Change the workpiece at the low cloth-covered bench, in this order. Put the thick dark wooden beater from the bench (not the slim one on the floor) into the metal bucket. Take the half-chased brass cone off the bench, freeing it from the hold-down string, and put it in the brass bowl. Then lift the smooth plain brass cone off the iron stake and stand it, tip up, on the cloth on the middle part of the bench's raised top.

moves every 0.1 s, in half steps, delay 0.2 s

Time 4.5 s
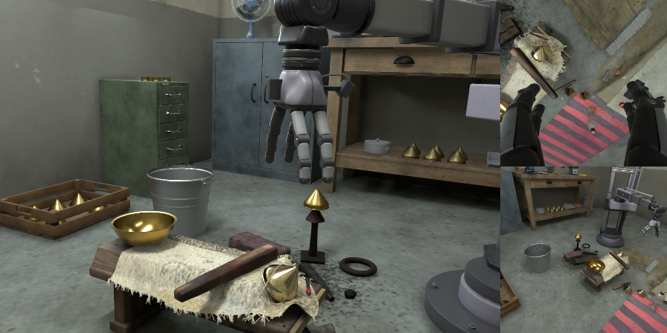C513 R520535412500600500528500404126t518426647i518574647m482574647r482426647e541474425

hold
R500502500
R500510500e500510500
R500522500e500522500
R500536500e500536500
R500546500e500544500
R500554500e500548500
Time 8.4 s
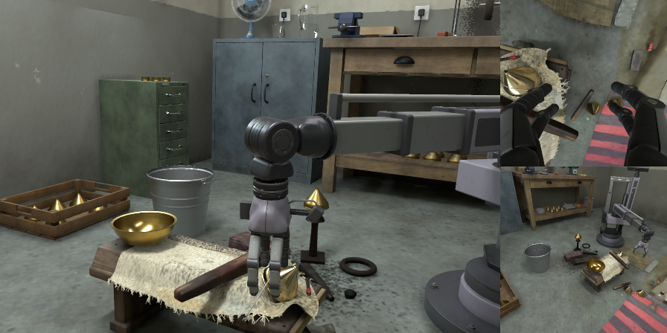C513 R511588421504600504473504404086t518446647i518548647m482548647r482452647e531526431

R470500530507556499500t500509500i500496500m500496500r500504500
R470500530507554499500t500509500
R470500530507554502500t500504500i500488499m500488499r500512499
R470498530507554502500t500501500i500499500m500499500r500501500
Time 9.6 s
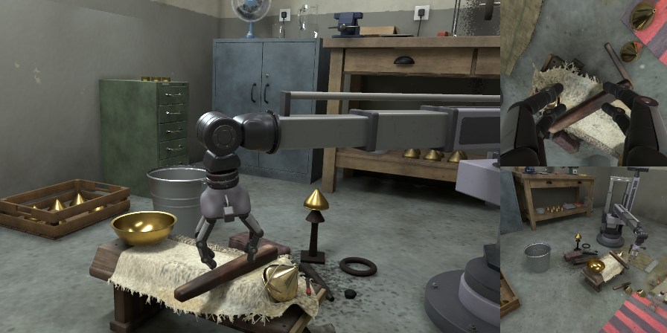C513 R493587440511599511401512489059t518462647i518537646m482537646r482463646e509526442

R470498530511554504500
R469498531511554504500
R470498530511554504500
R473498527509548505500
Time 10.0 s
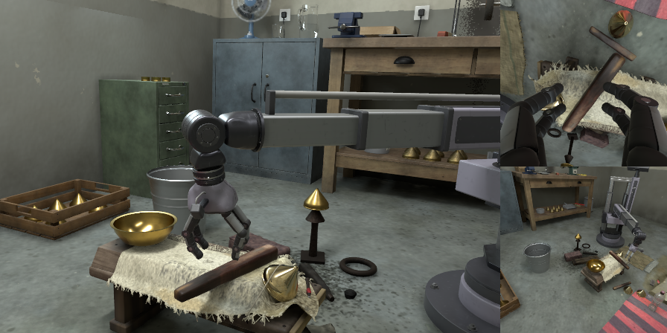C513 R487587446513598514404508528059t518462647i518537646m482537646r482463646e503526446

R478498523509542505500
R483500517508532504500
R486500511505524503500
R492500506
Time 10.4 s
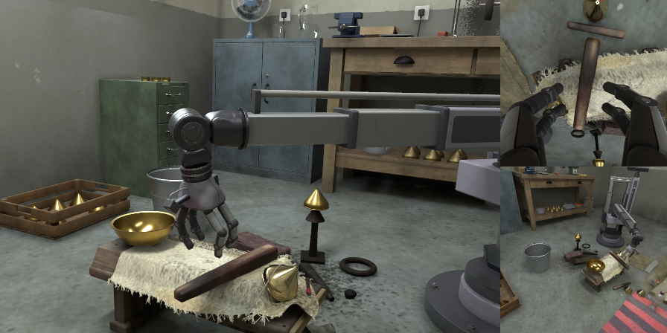C513 R481586452515598516420502560059t518462647i518537646m482537646r482463646e496526450

R498498504500504500500
hold
hold
R505500503
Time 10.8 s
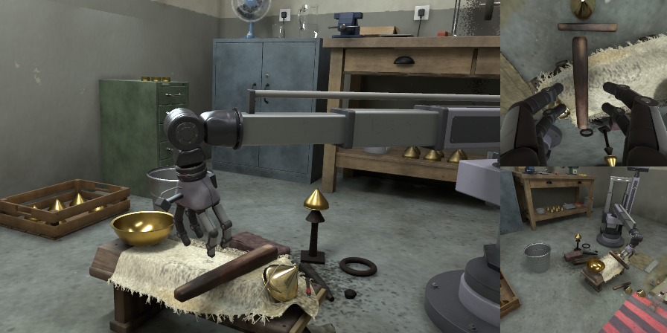C513 R480586453515597516427500568059t518462647i518537646m482537646r482463646e494526451

R512500508
R523500515500502500500
R529500520
R525500518
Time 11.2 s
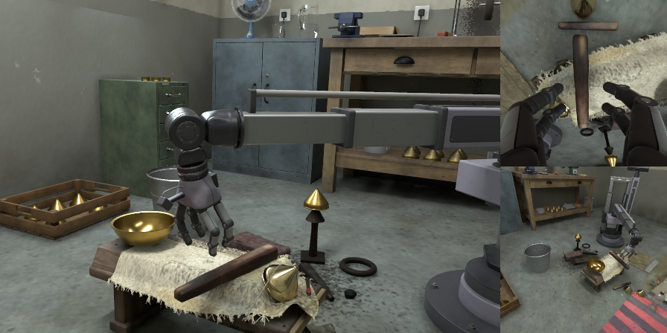C513 R481586454516597516427500568059t518462647i518537646m482537646r482463646e495526452

R519500513
R508500506
R504500502
hold
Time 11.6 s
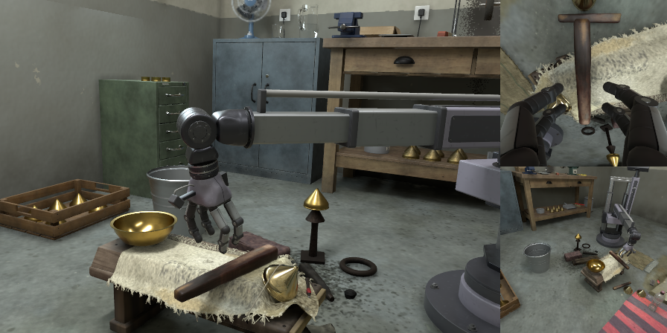C513 R486586458516597516428500569059t518462647i518537646m482537646r482463646e500526455

R500500500
R500502500
R500510500e500510500
R500524500e500524497
R500540500e500538500
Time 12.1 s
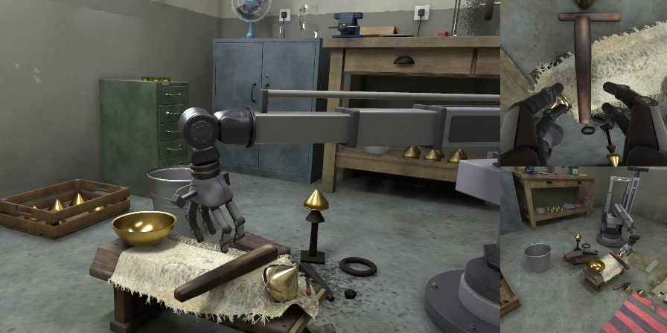C513 R486586458516597516428500569059t518462647i518537646m482537646r482463646e500526455

R500554500e503546500
R500562500e504548502
R500560500e503548503
R500558500e500546500
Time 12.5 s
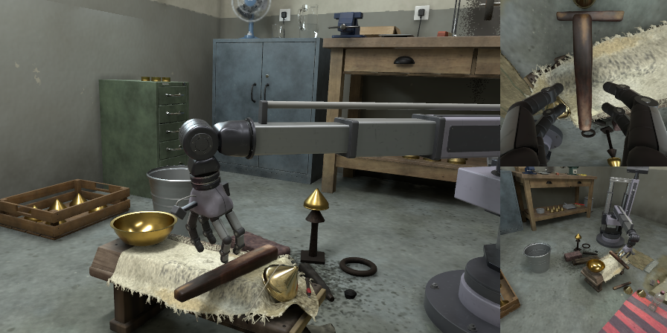C513 R486593458516598516428500569059t518462647i518537646m482537646r482463646e501533455

R500556500e500546500
R500550500e497546497
R500534500e496536495
hold
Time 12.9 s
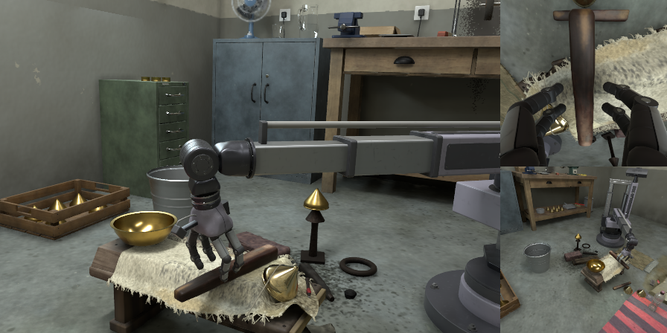C513 R486603458515598515428500569059t518462647i518537646m482537646r482463646e501543456

hold
hold
hold
hold
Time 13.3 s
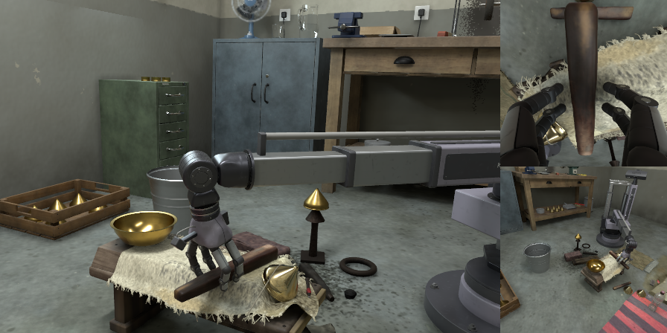C513 R486608458516597516428500569059t518462647i518537646m482537646r482463646e500548455

Rt500505500i500495500m500495500r500505500
Rt500511500i500489500m500489500r500511500
Rt500512500i500488500m500488500r500512500
Rt500512500i500488500m500488500r500512500
Rt500511500i500488500m500488500r500512500
Rt500506498i500492498m500491498r500508498
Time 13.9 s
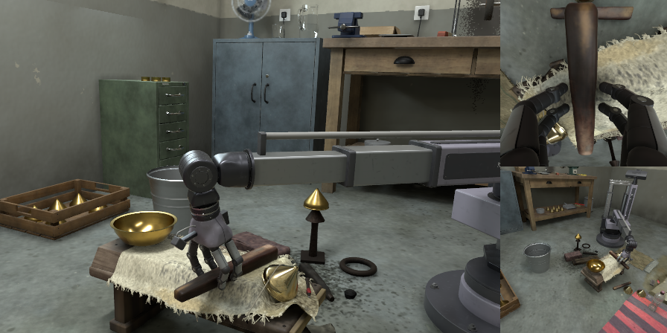C513 R486607458516597516428500569042t518471647i518529647m482529647r482471647e500548455

Rt500515494i500478491m500477491r500522491
Rt500525488i500464482m500464482r500535482
Rt500527487i500463480m500462480r500538480
Ri500463481
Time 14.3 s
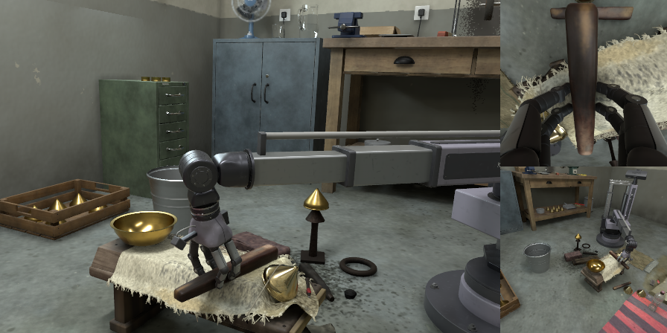C513 R486608458516597516428500569031t518477647i518524647m482524647r482476647e500548455

Rr500537481
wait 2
R500498500
R500490500e499490498
R500476500e499476498
R500462500e499462498
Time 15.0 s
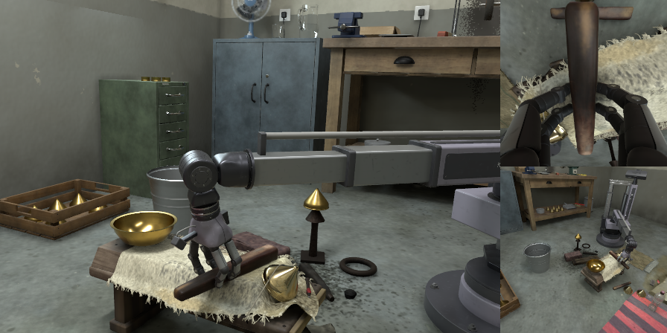C513 R486607458516597516427500569029t518478646i518523646m482524646r482477646e501548455

R500448500e496456495
R499440498e494454492
R499436498e494452492
R500436500e495452494
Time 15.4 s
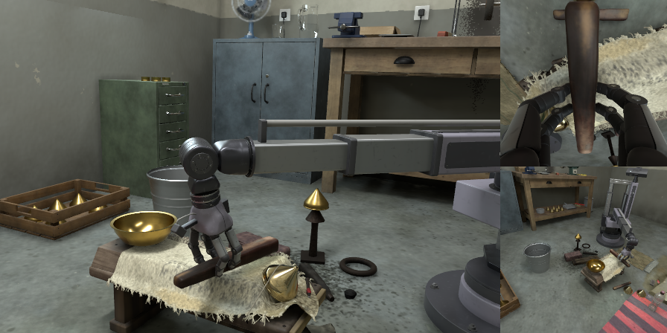C513 R486600458516597516428500569029t518478646i518523646m482524646r482477646e501541456

R501438502500502500500e497452497
R500436500e497454497
R500440500e499454498
R500438500e500454497
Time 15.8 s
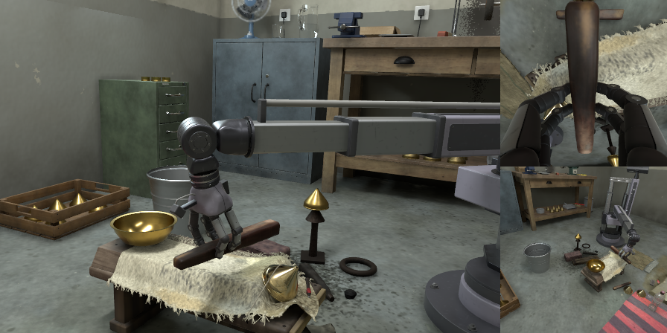C513 R486589458517597517428500569029t518478646i518523646m482524646r482477646e500531455

R500438500e502452499
R500440500e500454497
R500438500e502452499
R500440500e502452499
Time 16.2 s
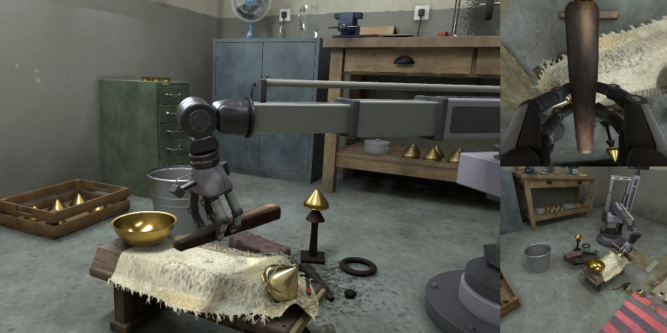C513 R486579458517597517428500570029t518478646i518523646m482524646r482477646e500521455

R500442500e502452499
R500450500e504452502
R500466500e505466503
R500484500
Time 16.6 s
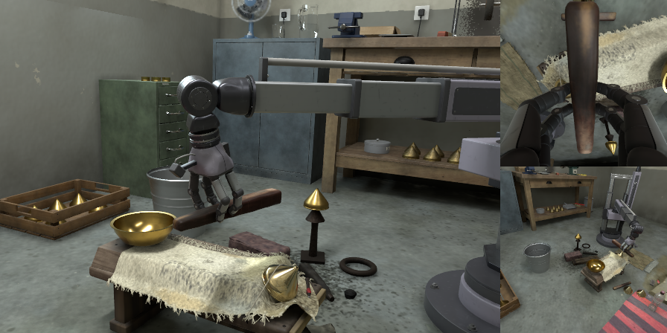C513 R486569458517597517428500570029t518478646i518523646m482524646r482477646e500511455

hold
hold
R495500519501502502500
R489500540501504504500
R480500571502508509500
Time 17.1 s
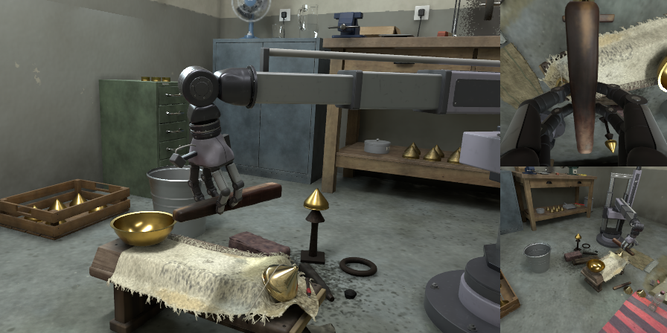C513 R486566458516597516428500570029t518478646i518523646m482524646r482477646e500506455

R475502590502510512500
R474502607501512514500
R474502610501512514500t500525489m500462480
R472500608500512513500
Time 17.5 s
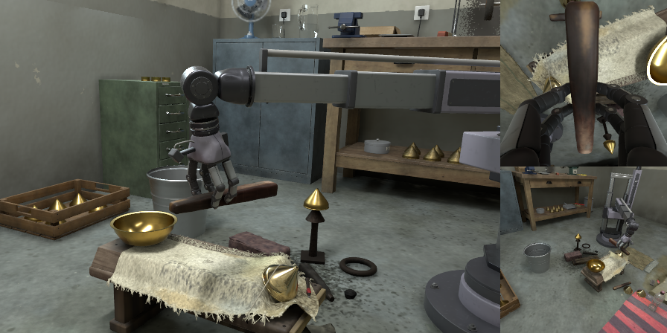C513 R483567470511598516432496573029t518478646i518523646m482524646r482477646e500506467

R471500609500512513500
R470500612500514513500
R472498611501514514500
R470498612501514514500
